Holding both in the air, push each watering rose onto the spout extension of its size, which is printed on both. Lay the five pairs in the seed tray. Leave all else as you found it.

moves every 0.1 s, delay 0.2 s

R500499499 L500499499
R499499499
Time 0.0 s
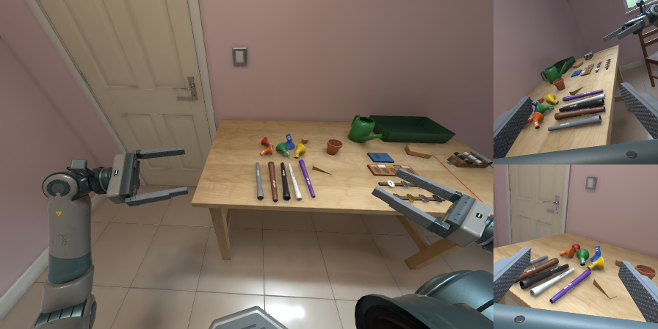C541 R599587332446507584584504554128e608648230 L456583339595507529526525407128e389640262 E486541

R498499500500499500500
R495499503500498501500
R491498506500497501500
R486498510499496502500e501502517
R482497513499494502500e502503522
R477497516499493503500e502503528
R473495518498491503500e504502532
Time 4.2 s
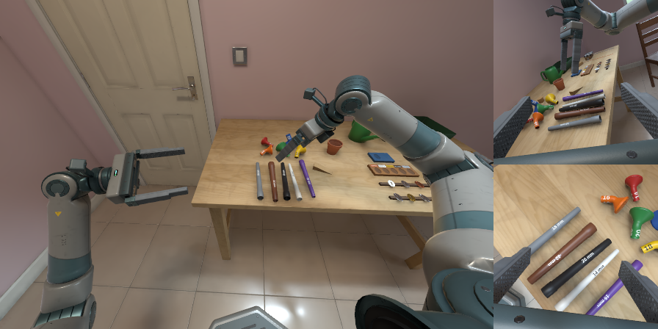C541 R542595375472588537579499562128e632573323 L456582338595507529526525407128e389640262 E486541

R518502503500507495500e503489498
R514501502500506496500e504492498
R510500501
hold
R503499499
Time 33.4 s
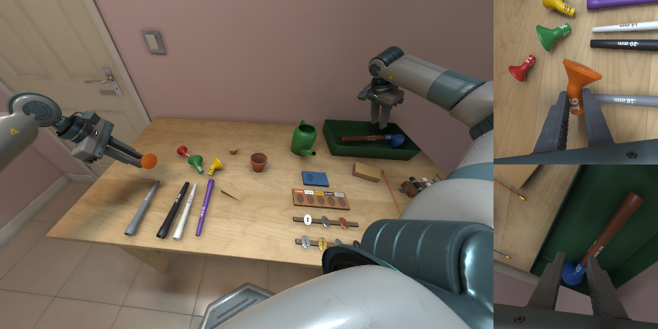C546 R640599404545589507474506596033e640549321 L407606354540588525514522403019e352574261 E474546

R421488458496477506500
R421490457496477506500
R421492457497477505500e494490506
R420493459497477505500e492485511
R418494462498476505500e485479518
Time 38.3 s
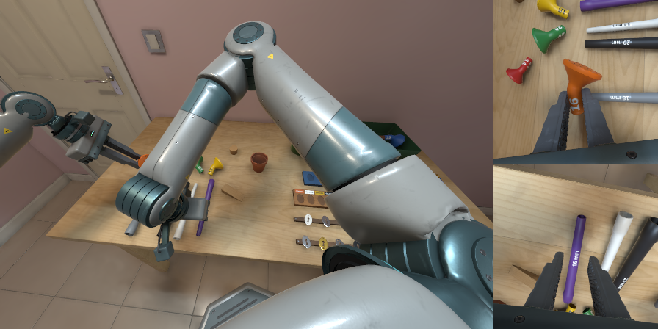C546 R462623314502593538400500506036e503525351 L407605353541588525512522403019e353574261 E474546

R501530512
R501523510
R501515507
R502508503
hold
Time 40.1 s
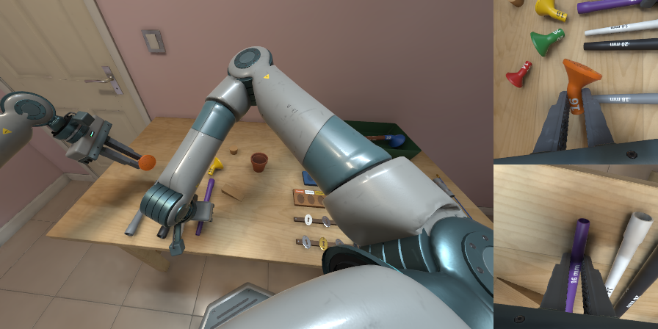C546 R462635319502593537400500506016e505535355 L409605352543587524508523403019e353574260 E474546

R494435534494501517500 L559475453515540489500
R500434543492501519500 L561474451517540488500
R508436548492501521500 L562474450519540486500
R516437548491501521500e617493508 L562474450521539485500
R522440543492501521500e613499500 L563473451523538484500
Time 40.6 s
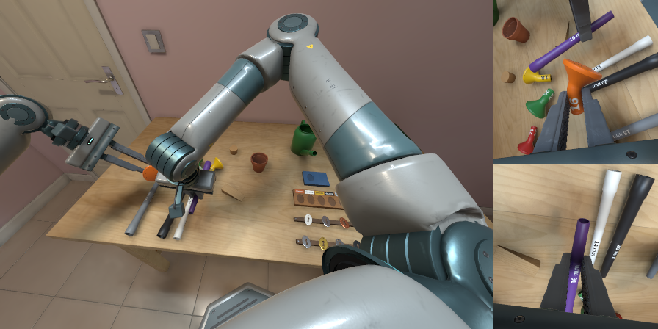C546 R460614329486594531402483508016e529521360 L428597337561578515468541414019e353579258 E474546

R521448532493501517500 L564473453525536483500
R519461521495501513500 L564474458525534482500
R512476512497501508500 L560478471525531481500
L552483487523527483500
R502495502 L538490505517519486500
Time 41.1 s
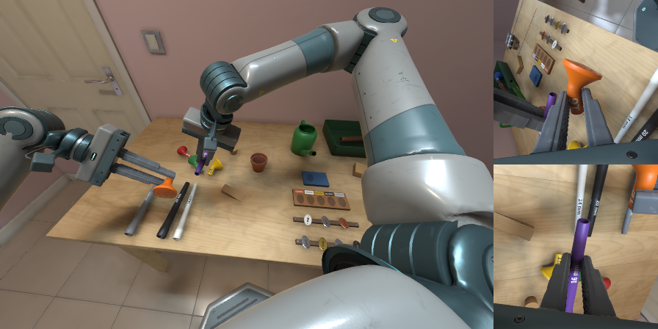C546 R466592344463590521409460512016e569520361 L453587318579561501446571455019e356590259 E474546

L525496517511512491500
L514500519506506495500
L507501515
hold
hold
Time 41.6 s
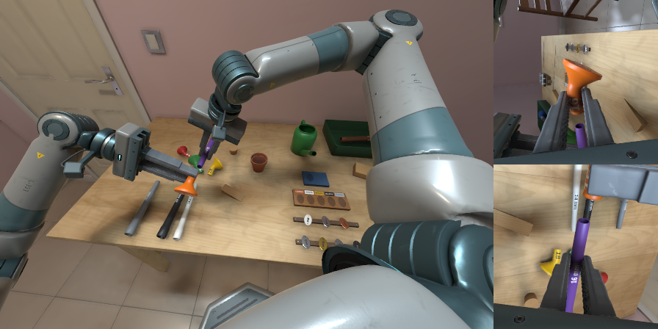C546 R467589346460589520411457513016e574521360 L467584319588547491452587487019e367599268 E474546

hold
L500499500
hold
hold
hold
hold
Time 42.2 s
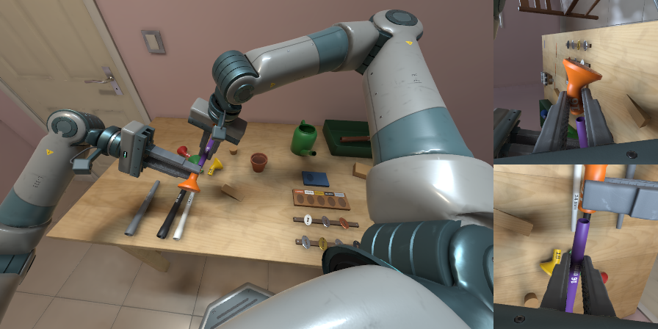C546 R467589346460589520411457513016e574521360 L468584321588547491452587488019e369600270 E474546

R499499498
L499499498
R499499498
hold
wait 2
L500500500
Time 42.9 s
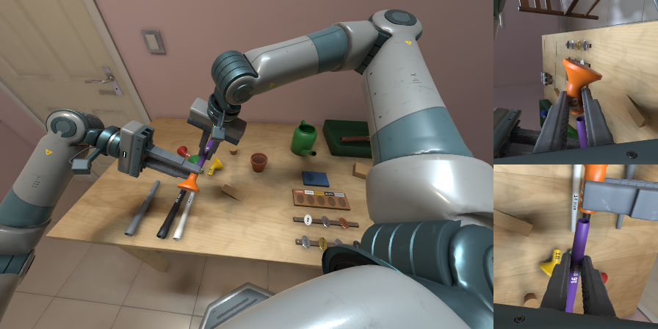C546 R467589346460589520411457513016e574520360 L468584321588547491452587488019e369600270 E474546

L501501502501499500500
L501502504
L501502506
L501502508
L501501508
L501501507500499501500
L500501506
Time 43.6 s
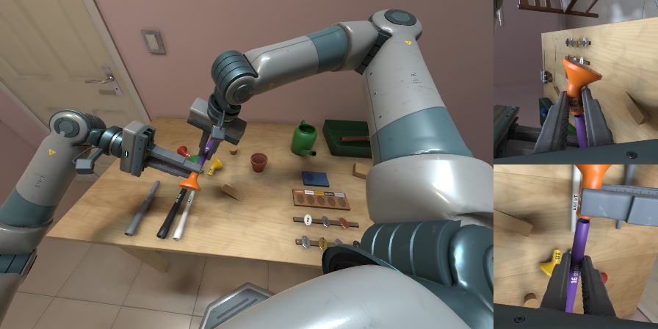C546 R467589346460589520411457513016e574520360 L468585323588547492453587488019e369600270 E474546

L500501504
hold
hold
hold
hold
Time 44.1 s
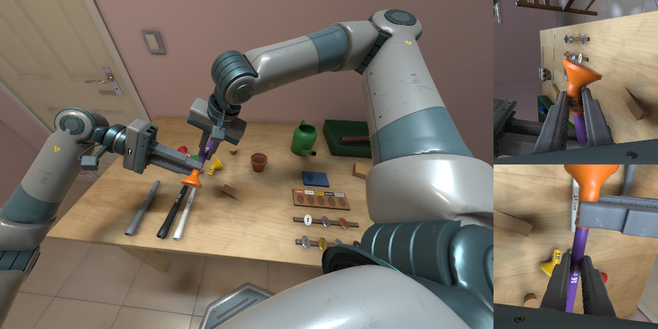C546 R467589346460589520411457513016e574520360 L468585326588547492452587488019e370600272 E474546

R500499497 L500499501
R500499496 L501500504
R500498494 L501501507
R500498493 L501501509
R499498491 L501501511
R499498491 L501501512
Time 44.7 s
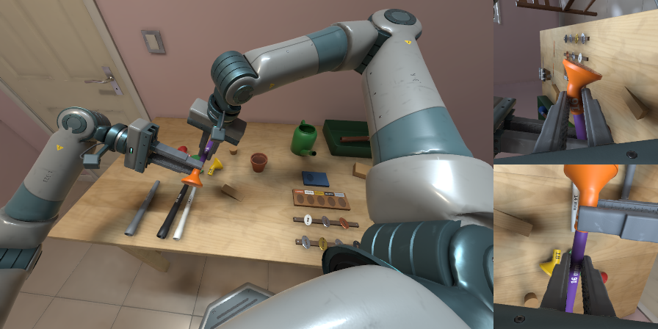C546 R467589345460589521411457513016e574520360 L468586327588547492452587488019e371600272 E474546

R499497489 L501502514501499500500
R499497486 L501502516
hold
hold
R498498490 L500500505
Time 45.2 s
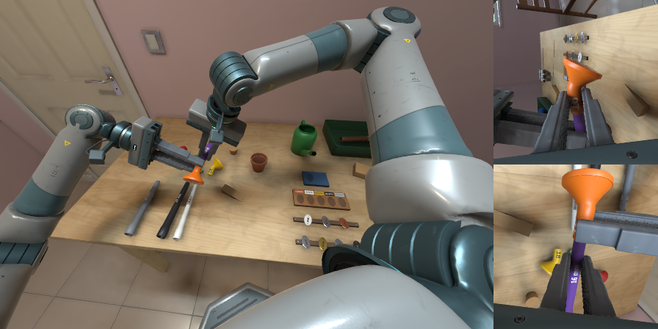C546 R467589345461589523411457514016e572520360 L468586330588547490452587488019e372599275 E474546

R499498493 L500499500
R499499495 L500498496
R499499498 L499497493
R500500500 L499498493
L500498494
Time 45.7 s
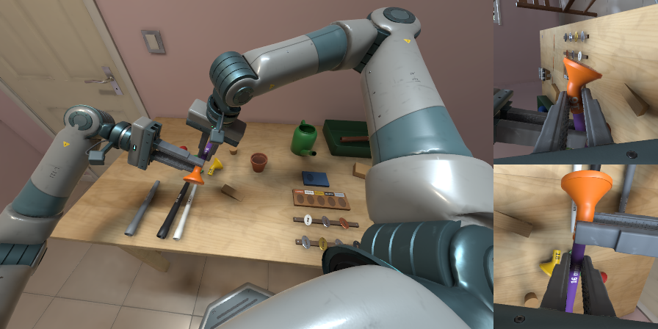C546 R467589344460589521411457513016e573520360 L468586329588547491452587488019e372599274 E474546

R501500502
L500498495
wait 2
L500499497
L500499499501501500514
R501500502
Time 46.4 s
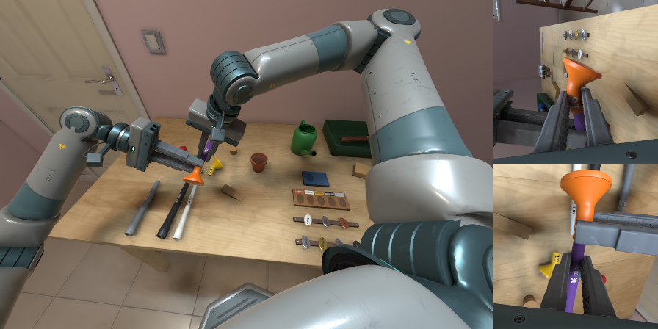C546 R467589344459589520411457513016e573520360 L468586329588547493452587487019e371600273 E474546

R501499500
hold
L499499499
R500499498 L494496499
R501499499 L486492500499500500500
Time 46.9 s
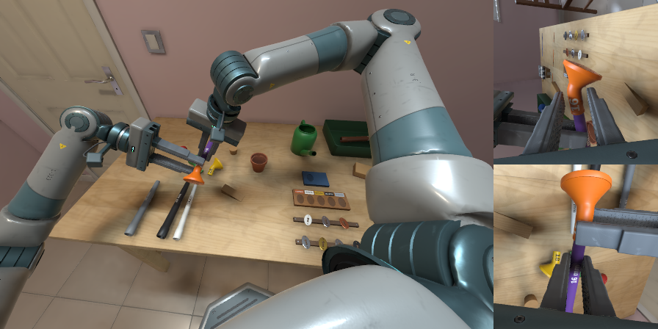C546 R467589344460589520411457513016e573520360 L468586329588547493452587488033e371600273 E474546

R509498503499502499500 L475487501496497502500
R519496509498505499500 L464484502492493504500
R537493519497510498500e537501490 L458486503483484509500
R554491527497514497500e551503485 L456492502475476513500
R567490533497517496500e561505480 L456501502469467516500
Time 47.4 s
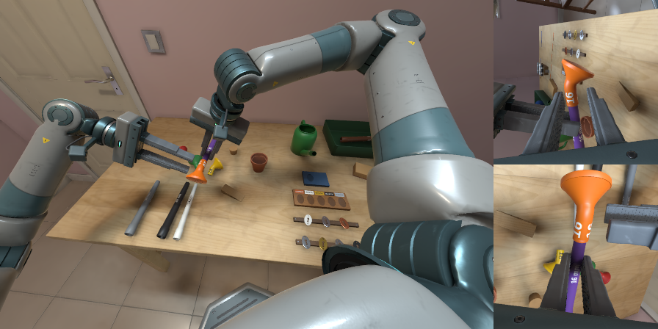C546 R470588346461590520411458516016e575520359 L460582330587549494451585481033e368596272 E474546

R574491536496518495500e564509477 L456508501466462517500
R576492538496519495500 L457515501465457517500
R577494539496520495500 L457519500466455516503
R578495539497521495500 L458523500468452514500
R579496538498521495500e551519472 L459525500470450512500e480473474
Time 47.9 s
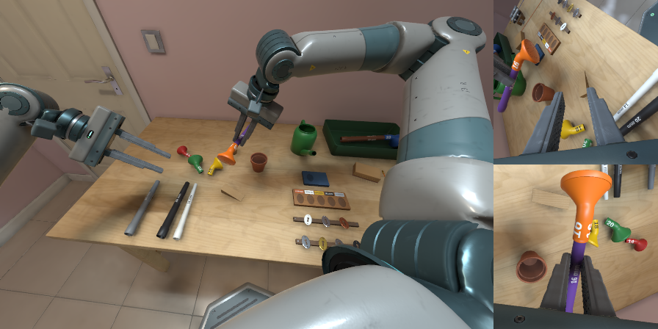C546 R496585360470593523415463539016e599523352 L443584331574567507458554427033e356582264 E474546

R579497539498521496500e546518471 L460527500473448511500
R579497539499520496500e542519471 L461528500475447510500
R578498539499521496500e537519473 L462530500478446508500
R579500539500521495500e533521475 L464531501481445506500
R578500540500521495500e529520477 L465532502484443505500
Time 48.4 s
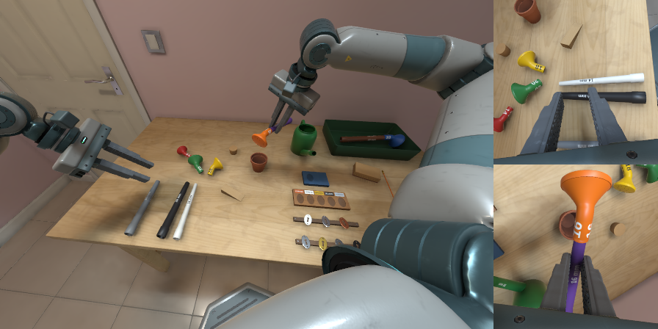C546 R527584376482595526428469562016e620531340 L427595331551583521514516402036e348571253 E474546

R579501539501521496500e525520478 L467533502487442504500
R579502539501521496500e521516480 L469534503490441503500
R579503539501521496500 L472535505493442502500
R579504540502521496500 L476535507496444501500
R578505540503521496500 L481535509499449500500
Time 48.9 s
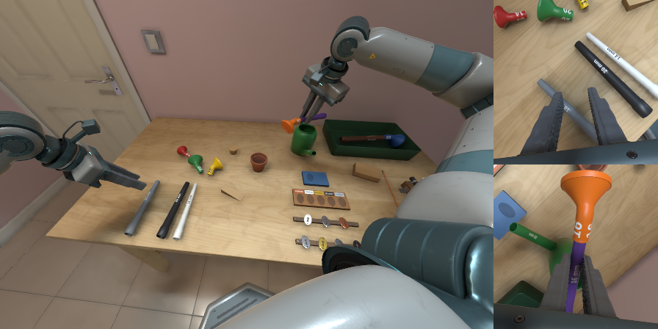C546 R558585391494595529447472580016e632539330 L413608333524591533579501439036e345569248 E474546

R578507540503521496500 L487530509501461500500
R578508539504521496500 L492524507501474500500
R578509539504521496500 L496514504501486500500
R577511538505520496500 L498507501
R577513538505520496500
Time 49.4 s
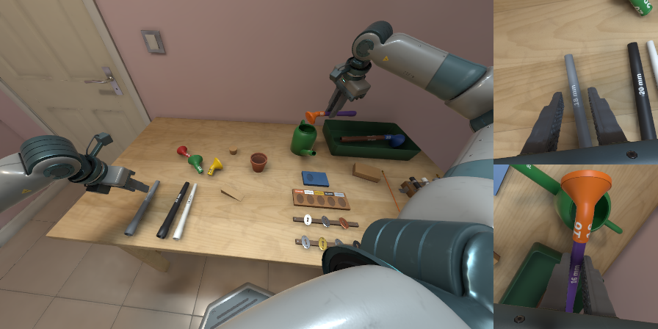C546 R588588407506595531470472591016e638545324 L407621336503592539600500492036e347575250 E474546

R576517538506520497500
R575521538506520497500e497500503
R572527536506520497500
R565534532507520496500
R556540527507518497500
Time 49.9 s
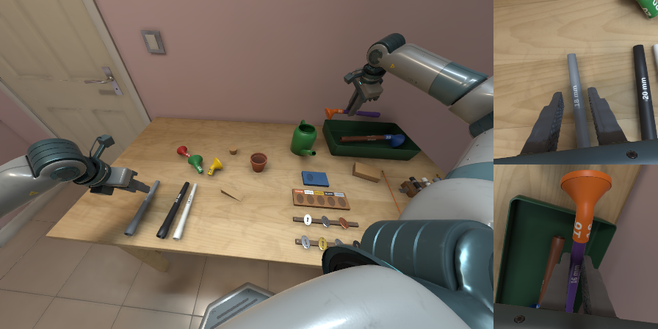C546 R618595422518593533494467594016e639548322 L407622337502592539600500495036e347577250 E474546

R541538520506515497500
R527531513505510498500
R514519507504506498500
hold
hold
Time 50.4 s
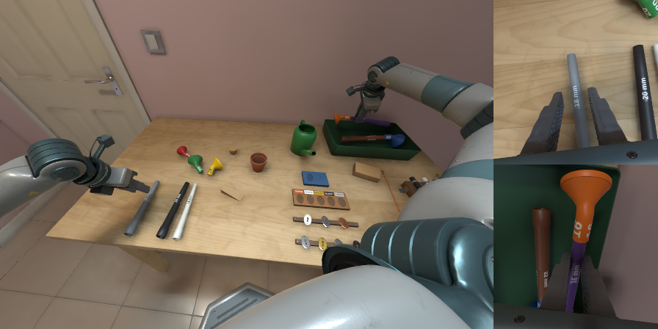C546 R636610431528590535513461591016e637549325 L407622336502592539600500495036e347577250 E474546

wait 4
R499498499
hold
hold
R498504497 L500505501
R498512496 L500512504
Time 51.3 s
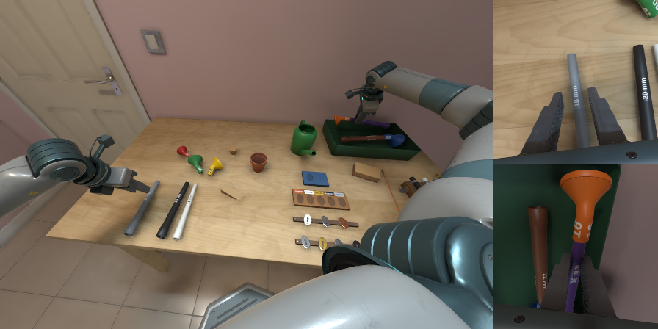C546 R637611432529589536514459590016e637550325 L407622337502592539600500495036e347577250 E474546

R499525496 L500522509
R501536498500500499500 L500529513
R503541501 L500532514
R504539504 L500531513
R504529504 L500525509
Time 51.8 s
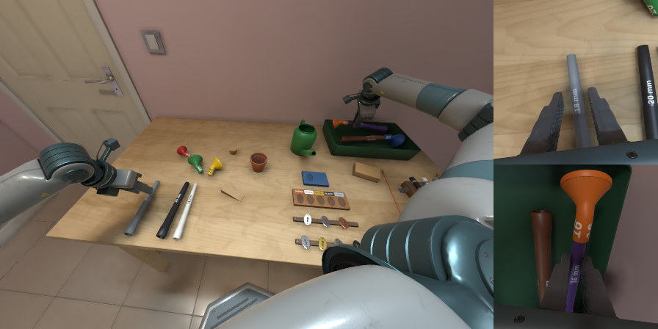C546 R637618432529589535514459590016e637551325 L407627339502592539600500495036e349580251 E474546

R503519502 L500516506
R502510500 L500509502
R500504500500500500510 L500503501501500500464
R500500499500500500508
hold
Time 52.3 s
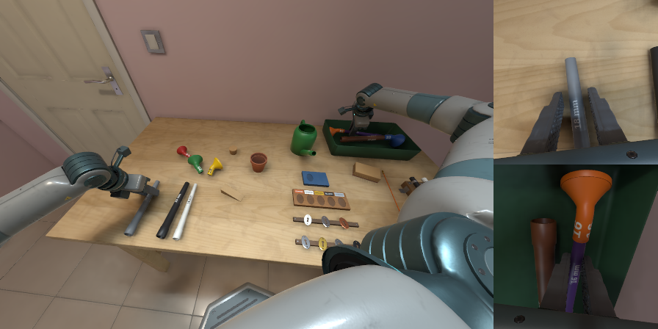C546 R639630433530589535514459590016e636553327 L407637343502592539600500495036e351585253 E474546

hold
hold
hold
R499497498 L499498499
R497492497 L499492499
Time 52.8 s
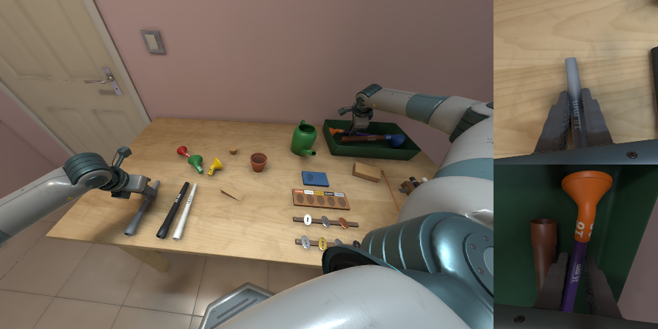C546 R639630433530589535514459590024e635553327 L407637343502592539600500495018e351585253 E474546

R495484494 L500483499
R490471490499499500500 L503467501
R483459485499497500500 L508454504
R471450480497492501500 L520446512
R459449476496488501500 L533445520e519471546
R446454472495484501500 L546450529e530473558
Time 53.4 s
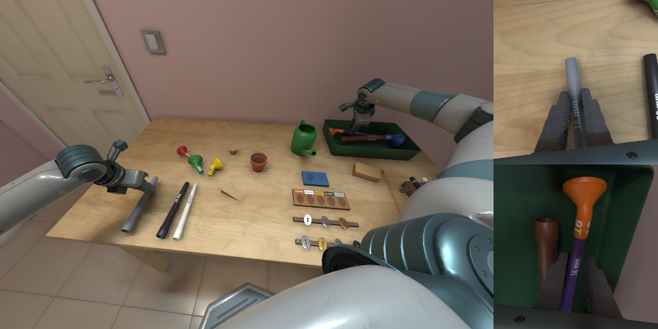C546 R636623431529589535513460591024e637552325 L408629344502592540600500495018e351582255 E474546

R436461470494482501500 L552457534e536473561
R428468468494481501500e498491502 L547467531e534479552
R424474466494481501500 L536476523e529485539
R422478465494480501500 L522485513
R420482465494480501503
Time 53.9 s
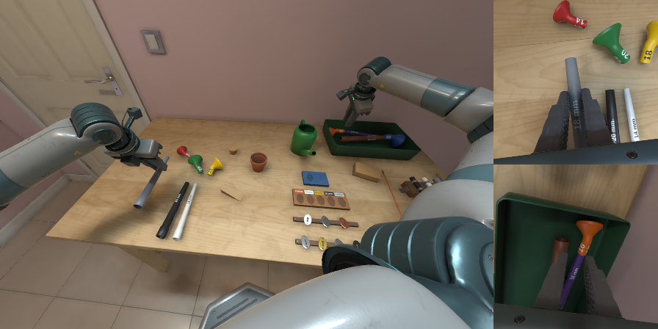C546 R615606421521591535495465594024e640550321 L424611355502592539600500495018e361571275 E474546

R419486465494480501500
R419489466495480502500
R419491466496480502500
R419493466496479502504
R418494465496479502500e476482525 L500499499
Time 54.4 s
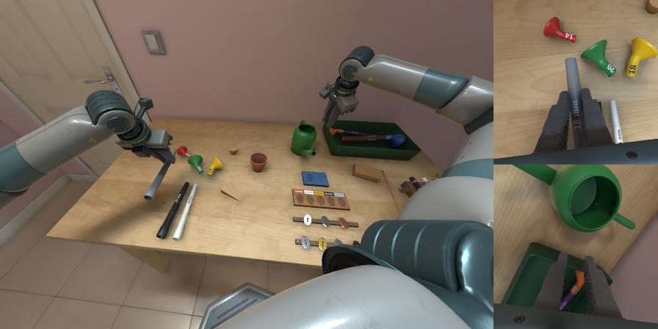C546 R585600408511594533470471591024e636546325 L430608358502592540600500495018e365569280 E474546

R417496466496479502500e473481527
R417497466497479502500e468479529
R417499466498480502500e465479530
R418500466498480503500
R418501467499480503503
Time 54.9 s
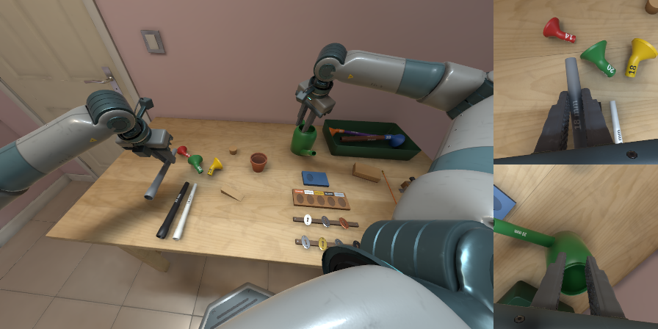C546 R553598396501595531446474580028e627539335 L430607359502592540600500495018e365569280 E474546

R418503467499479503500
R417505467499479503500e450485532
R418507467500479503500
R418509467500479503500
R418512468501479503500
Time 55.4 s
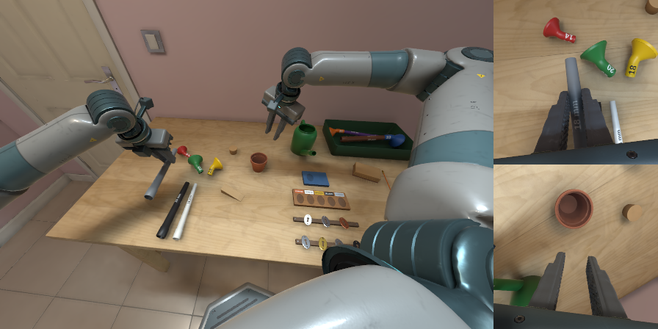C546 R521598383490595529427473563031e611533347 L430607359502592540600500495018e365569280 E474546

R419515469501479503500e437498528
R420521471502480504500e436503526
R423526473502480504500e436508523
R430534478502481504500e440516520
R440540483502483504500
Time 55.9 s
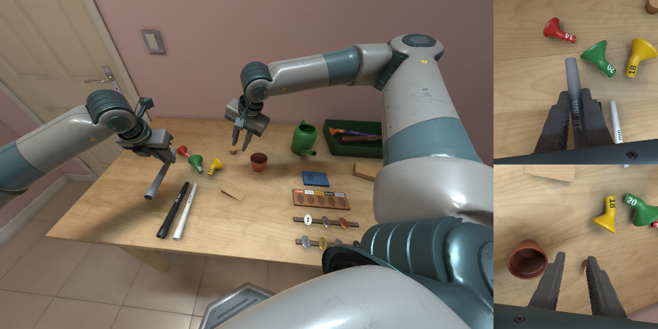C546 R490604372480595525413471540031e587530358 L430607358502592540600500495018e366569280 E474546

R456538489502487503500
R472531494502491502500
R485520498
hold
hold
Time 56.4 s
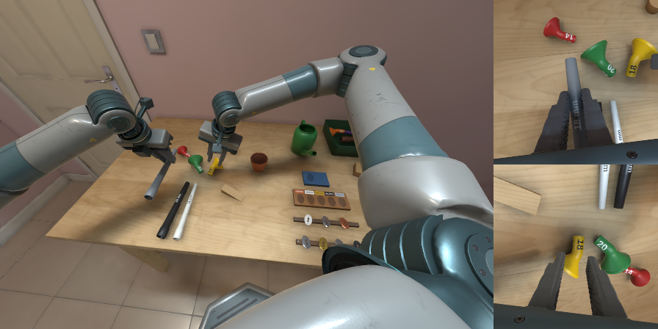C546 R468618366471593522408467520031e569536365 L430607358502592540600500495018e366569280 E474546

hold
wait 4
R501499499
hold
hold
hold
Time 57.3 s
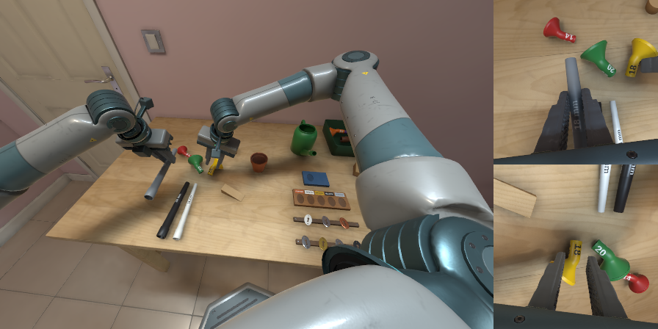C546 R466620366470593523408466518031e567539365 L430607358502592540600500495018e366569280 E474546

R499505500500499500500
R496511501
R493522504500498500500
R490529506
R490533506501499500500
R490530506
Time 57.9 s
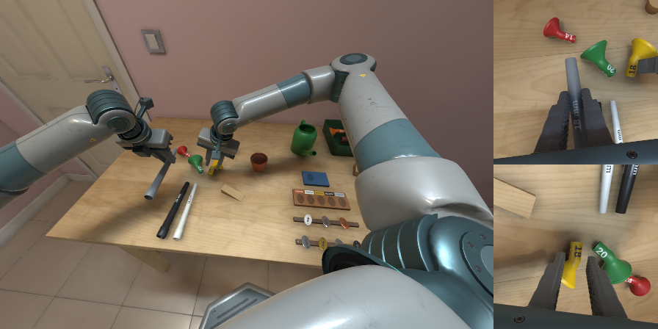C546 R465623366470593522408466517031e566541366 L430607358502592540600500495018e366569280 E474546

R493523504e487514502
R495516503
R497508501
hold
hold
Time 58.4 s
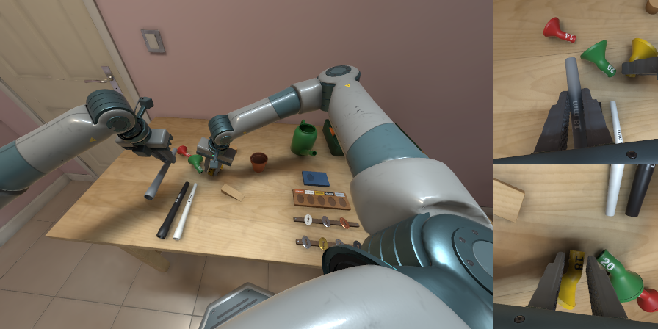C546 R462634369470593522407466516031e562547367 L430607358502592540600500495018e366569280 E474546

hold
R500499499500500500469
hold
hold
hold
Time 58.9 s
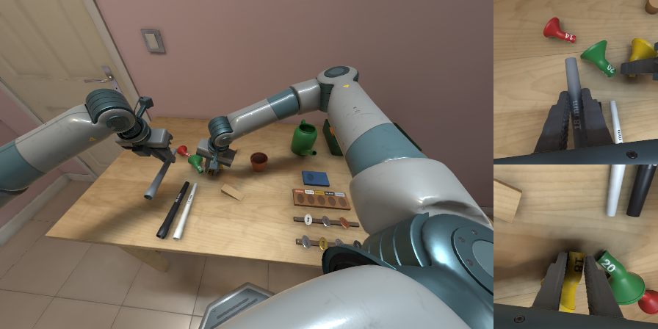C546 R461635369470593523407466516021e562547367 L430607358502592540600500495018e366569280 E474546

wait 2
R501492500
R502484501 L501499500
R506470506498502502500 L508498504499502498500
R511458514496504504500 L517496510498506496500
R521452526494506506500 L532494520497512493500
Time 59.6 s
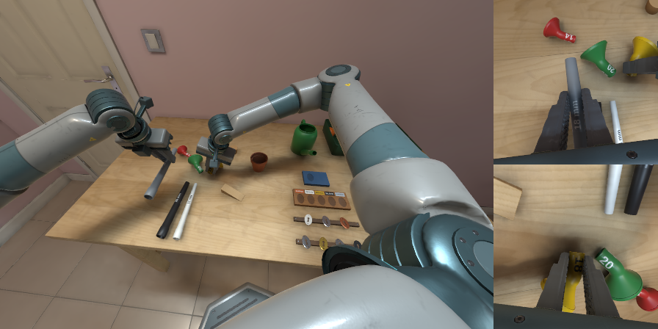C546 R461633369470593523407466516021e562546367 L430607359502592540600500495018e366569280 E474546

R529452537492508508500e549484489 L546492529496517490500
R536456546490509509500 L556490536496521487500
R540461552490510510500 L562488540496523485500
R542465555490510509500 L564487542497524484500
R543467556490510509500 L564486542498524484500
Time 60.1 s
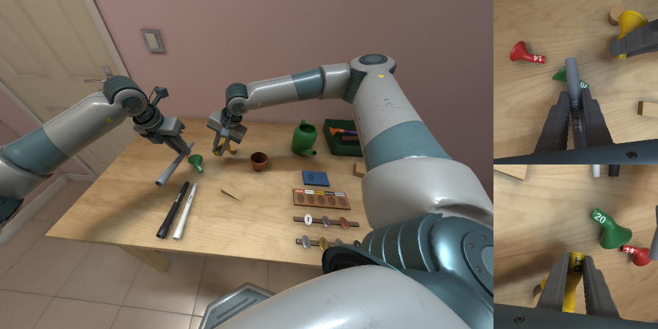C546 R471615382463592517413460529021e577540364 L445605368520593532596488476018e374569288 E474546

R544468557490510509500 L563486541500524483500
R543470555489510509500e523505492 L559487538500522484500
R534473544490509508500 L549489531501518486500
R523477530491508506500 L537491522501513489500
R508484511494506504500 L521494513
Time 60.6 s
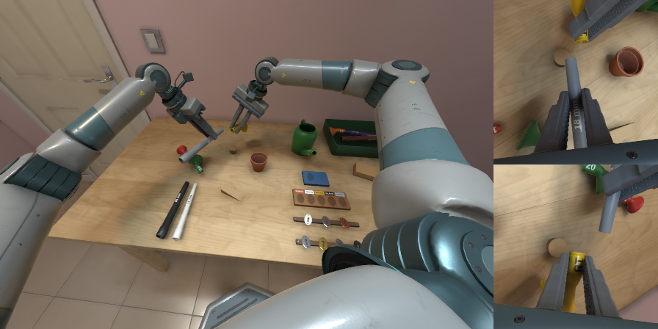C546 R488603404454588508423455546021e593542358 L469600385548586517579467448018e394569302 E474546

R496489496 L510496505501504497500
R491494489
R491497488
hold
R497499495
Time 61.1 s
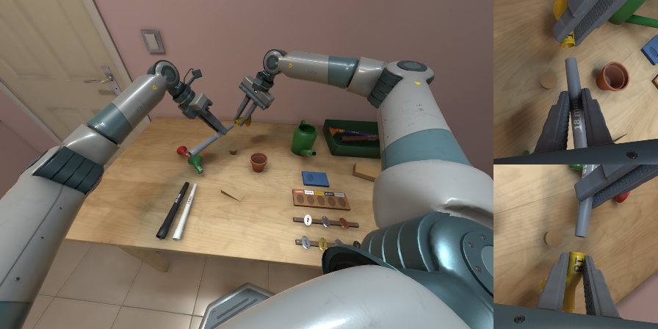C546 R490599408450587506429455554021e595542357 L477599390555582514571462441018e404568307 E474546

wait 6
L499499498
hold
hold
R498498496499500501500
R497498494
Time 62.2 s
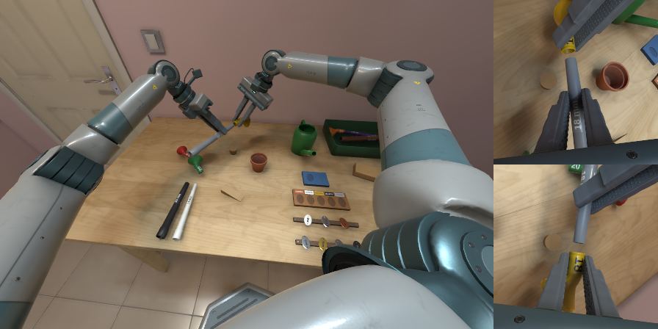C546 R489599406450586505429455554021e595542357 L477599389555582513571462441018e404568307 E474546

R495498492499500501500
R493498490499500501500
R493498490
R493498491
R495499493
